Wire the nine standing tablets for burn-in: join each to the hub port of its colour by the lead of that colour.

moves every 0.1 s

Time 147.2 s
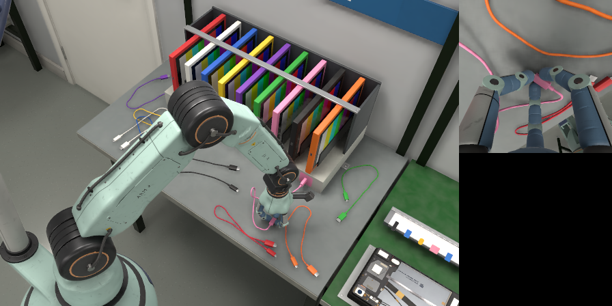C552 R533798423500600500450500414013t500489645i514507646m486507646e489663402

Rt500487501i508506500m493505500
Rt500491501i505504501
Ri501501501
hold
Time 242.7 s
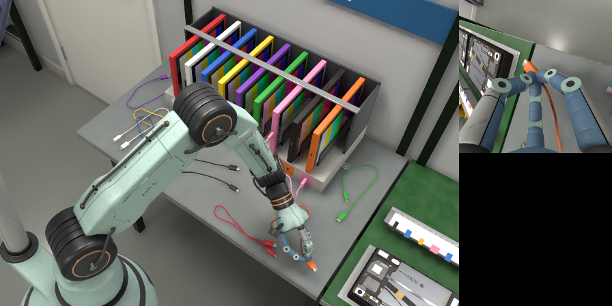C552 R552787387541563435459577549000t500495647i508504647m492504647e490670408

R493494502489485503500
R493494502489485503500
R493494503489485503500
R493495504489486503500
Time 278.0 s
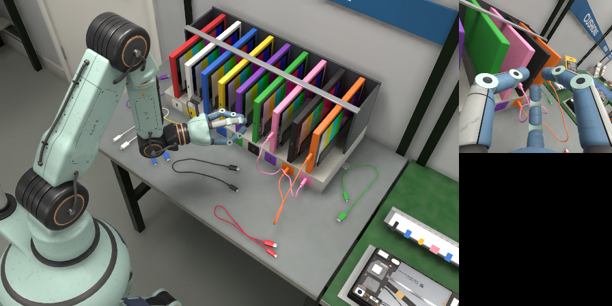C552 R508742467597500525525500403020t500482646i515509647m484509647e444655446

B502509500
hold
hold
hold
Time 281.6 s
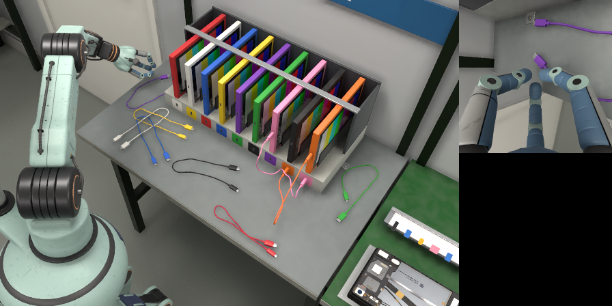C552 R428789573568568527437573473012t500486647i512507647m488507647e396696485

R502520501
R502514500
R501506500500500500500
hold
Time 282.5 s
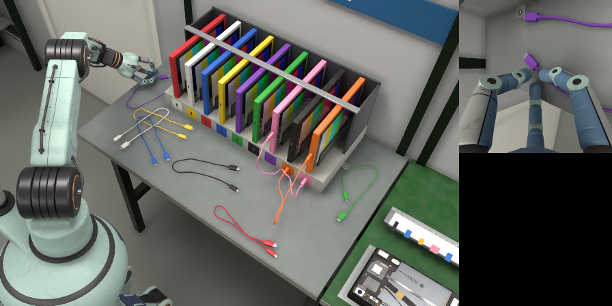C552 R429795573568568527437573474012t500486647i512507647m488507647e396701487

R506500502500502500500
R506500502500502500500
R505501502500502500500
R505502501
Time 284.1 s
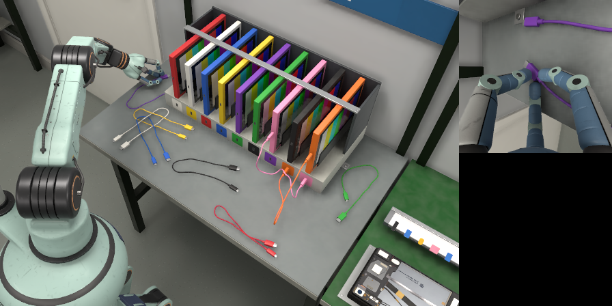C552 R434798575569568525436573476012t500486647i512506646m488506646e398707488

R500504500
R500500500i501502500m499502500
Ri501504501m499503501
R501500500m499503501
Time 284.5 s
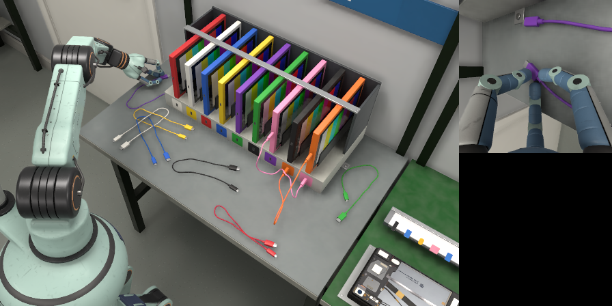C552 R434798575569568525436573476012t500485647i512506646m488507646e398707488

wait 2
Rm499502501
Rt500503500i498500501m503500501
Rt500505500i497499500m504499500
R500502499500501500500t500505500i496498500m505498500
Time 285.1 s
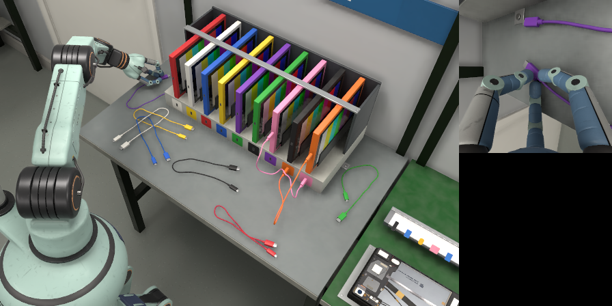C552 R434798575569568525436573477007t500489647i511506646m490505647e398706488

R500503499t500505500i495498500m505497500
Rt500505500i496498500m505498500
R500502500t500505500i496499500m505498500
Rt500506500i500501500m501501500
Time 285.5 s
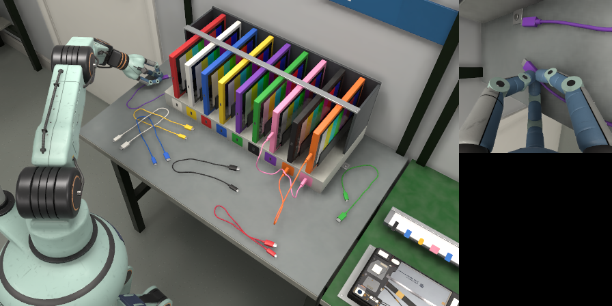C552 R434799575569568525436573477000t500493648i509503647m493503648e398707488

Rm501501499
Rt500508495i490496495m510496494
Rt500508495m511495495
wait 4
R501500500
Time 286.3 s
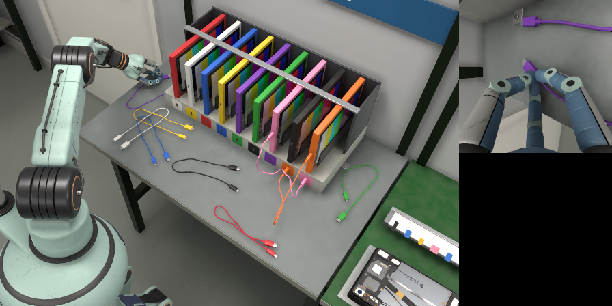C552 R434799575569568525436573477000t500493648i508503647m493503648e398707488

R501498500
R501493500
R500488500
R500484500
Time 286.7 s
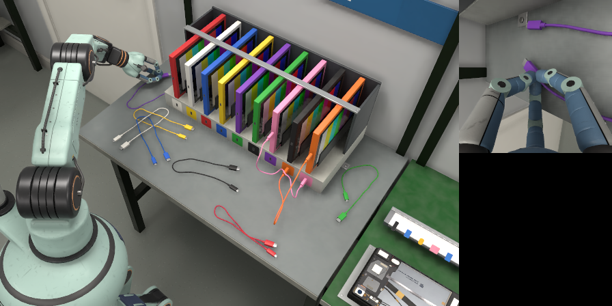C552 R434795574569568525436573477000t500494647i508504647m493503648e398705487

R500481500
R500486500
R500494500
R500499501
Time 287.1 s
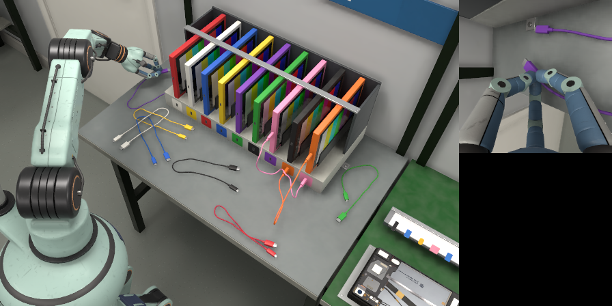C552 R434790575569568525436573477000t500494647i508504647m493503648e398700487

hold
R500500500
R499495498
R499488496
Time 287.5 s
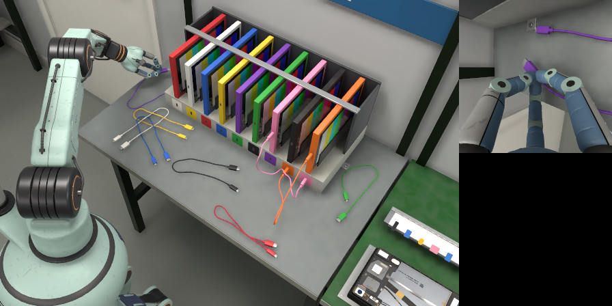C552 R434789574569568525436573477000t500494647i508504647m493503648e398700486

R498479493
R497471491
R496464488
R495460487
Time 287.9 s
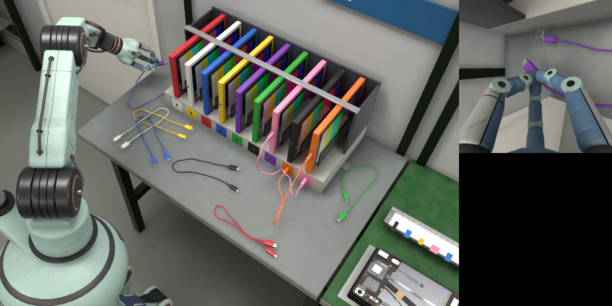C552 R432776570569568525436573477000t500494647i508504647m493503648e398687483

R494458486
R493457485
R493457485
R492458485
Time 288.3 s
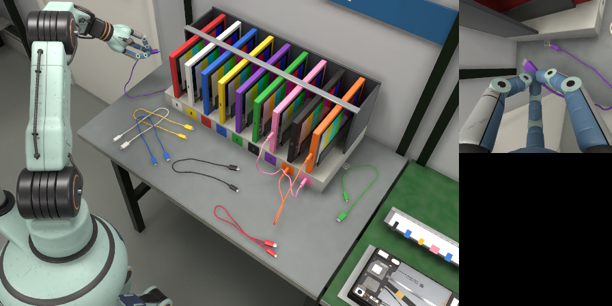C552 R429757563569568525436573477000t500494647i508504647m493504648e398671475

R491459485
R490459484
R490459483
R490460482
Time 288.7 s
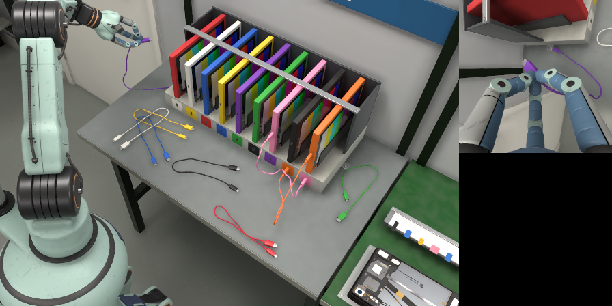C552 R425739556569568525436573477000t500494647i508504647m493504648e397659466

R489461480
R488463479
R488463477
R489465476
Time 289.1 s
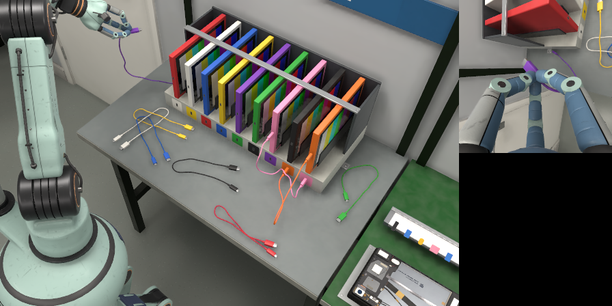C552 R420723547569568525436573477000t500494647i508504647m493504648e396648454

R488465474
R488466474
R488469475
R490472477
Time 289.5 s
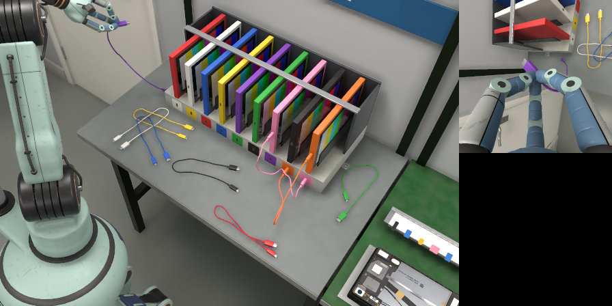C552 R415709535569568525436573477000t500494647i508504647m493504648e397639442

R492479482
R494485488
R497492494
hold
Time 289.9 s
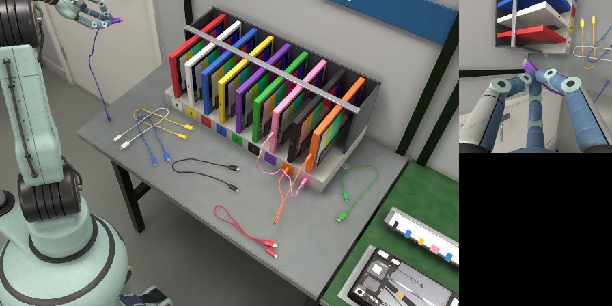C552 R413703531569568525436573477000t500494647i508504647m493504648e397636436

hold
hold
hold
hold
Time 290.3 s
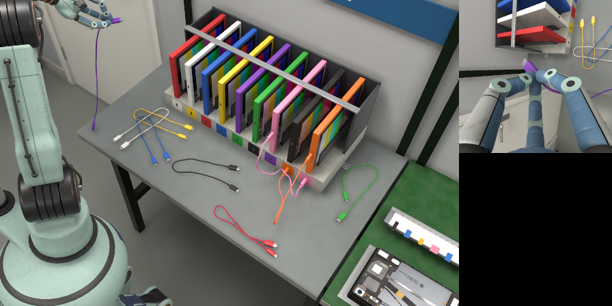C552 R413703531569568525436573477000t500494647i508504647m493504648e397636437

hold
hold
hold
hold
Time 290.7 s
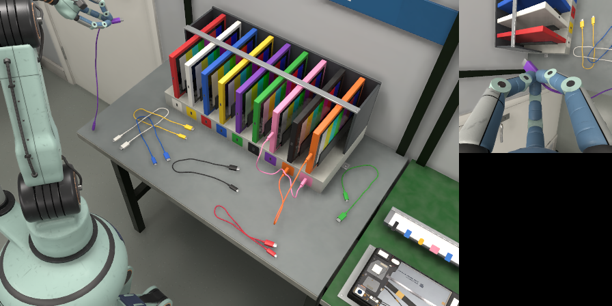C552 R413703531569568525436573477000t500494647i508504647m493504648e397636437

hold
R504496496
R509492492500501500500
R516487486500502500500
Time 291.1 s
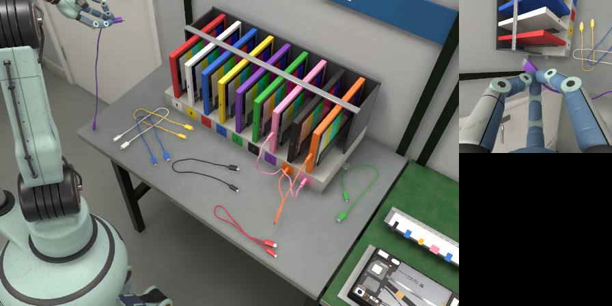C552 R416701529569568524436573478000t500494647i508504647m493504648e398635435

R521483482500502500500
R525483478500503500500
R529484474500504500500
R531489473500504500500
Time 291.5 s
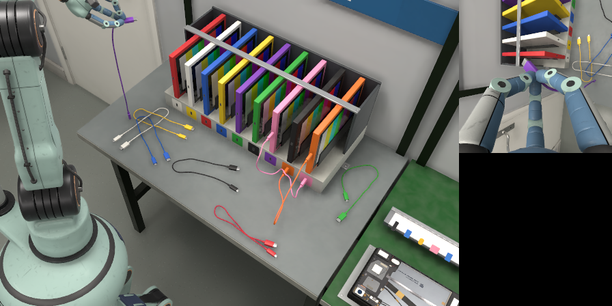C552 R428694518570568521435573481000t500494647i508504647m493504648e403631425

R532493472499505500500
R533496471499505500500
R534499471500505500500
R535501470500506500500
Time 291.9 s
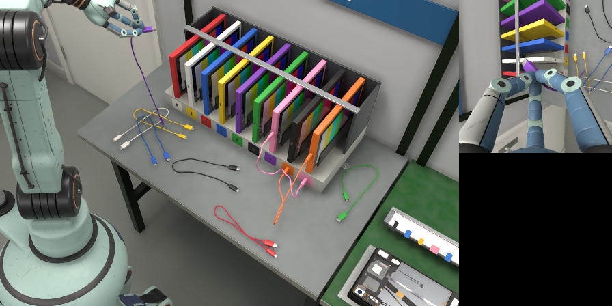C552 R442693506571568516433573485000t500494647i508504647m493504648e407628413

R534502470500506499500
R533503471500505499500
R534504470500505500500
R533504471499505500500
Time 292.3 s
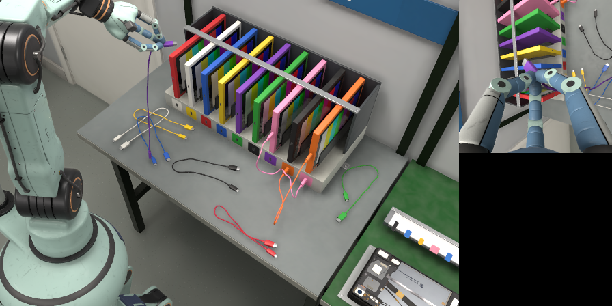C552 R457694493572568511432573491000t500494647i508504647m493504648e408627404

R533503471499504500500
R533503472500504500500
R533503472500504500500
R530503474500504499500
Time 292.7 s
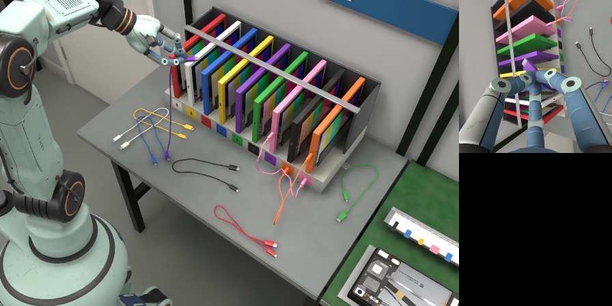C552 R472696480573569506432573494000t500494647i508504647m493504648e406626397

R526503478500503499500
R519502484500503500500
R513501489
R507501494
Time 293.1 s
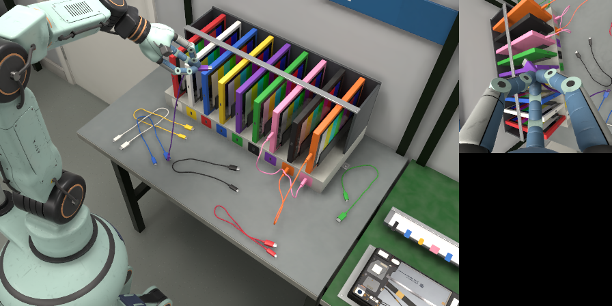C552 R479697474573569504432573497000t500494647i508504647m493504648e404626394

hold
hold
hold
hold
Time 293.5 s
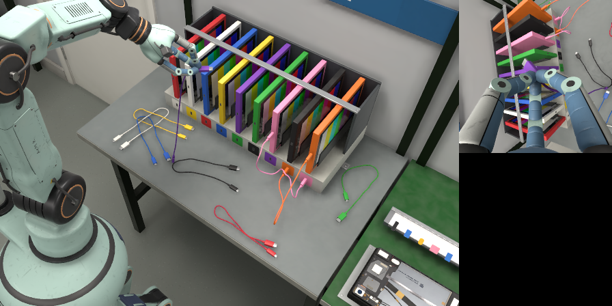C552 R479697473573568504432573497000t500494647i508504647m493504648e404626394

hold
hold
hold
hold
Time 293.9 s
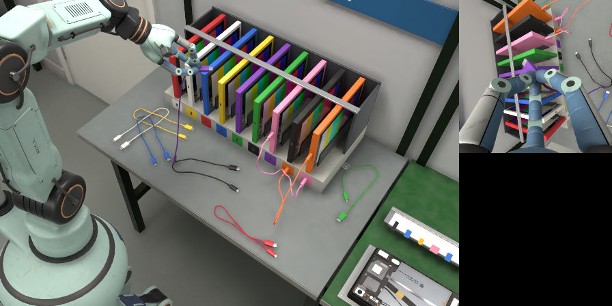C552 R479697473573568504432573497000t500494647i508504647m493504648e404626394

hold
hold
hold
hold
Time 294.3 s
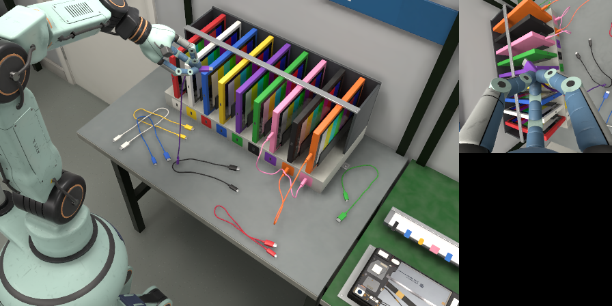C552 R479697473573568504432573497000t500494647i508504647m493504648e404626394

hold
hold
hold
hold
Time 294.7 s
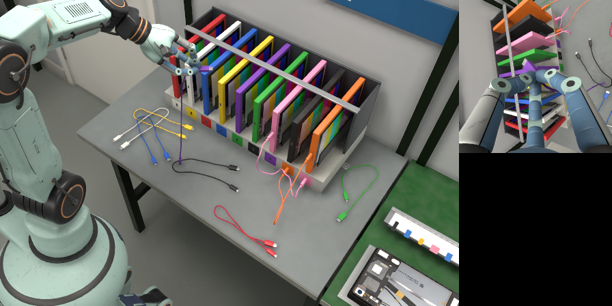C552 R479697473573568504432573497000t500494647i508504647m493504648e404626394

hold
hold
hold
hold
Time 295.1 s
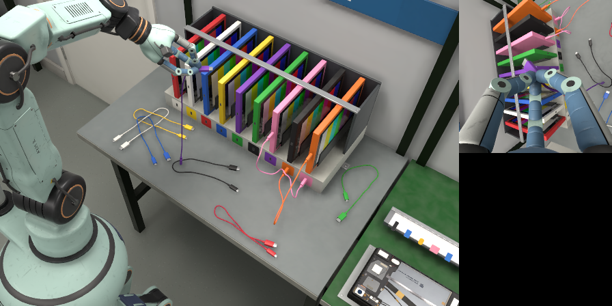C552 R479697473573568504432573497000t500494647i508504647m493504648e404626394

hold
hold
R491502496500501499500
R481505491501502498500
R474510483502503498500
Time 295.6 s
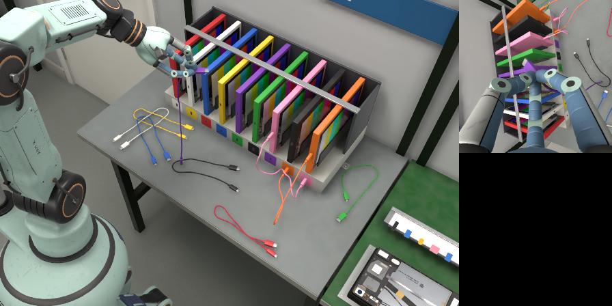C552 R476698472574567503433574498000t500494647i508504647m493504648e404626392

R473516478502503499500
R481522475500502501500
R492526473499502503500
R507530473497501505500
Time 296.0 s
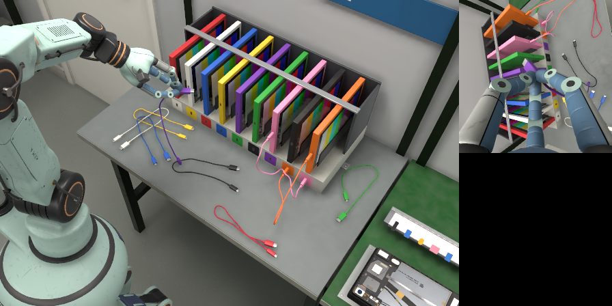C552 R468707461574567501433574501000t500494647i508504647m493504648e402627384

R520532474495499507500
R528533475493498506500
R532534477492497505500
R532533479490495504500
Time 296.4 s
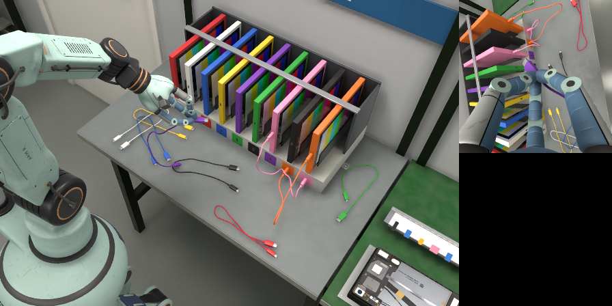C552 R478721450568574497426567493000t500494647i508504647m493504648e399626390

R532532480489493503500
R527531484489492502500
R522529488488491501500
R518527493487491500500
